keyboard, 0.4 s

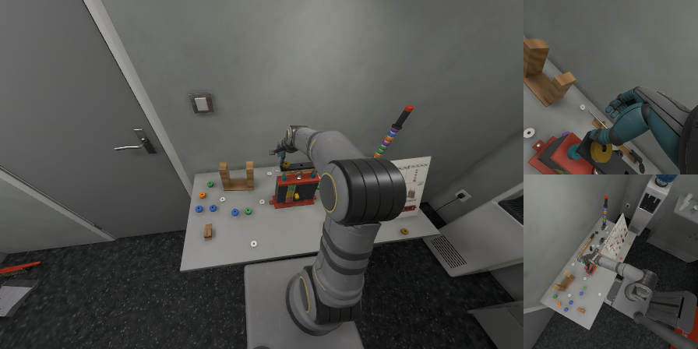R 83 507 537, 0 100 0, -14 0 99, 37, tips 19 13 105, 18 62 105, 3 62 105. Base. Camera 791, 0 75 66, 100 0 0

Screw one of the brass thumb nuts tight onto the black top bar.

> d20 f1 s4 x8 thumb -4 1 0
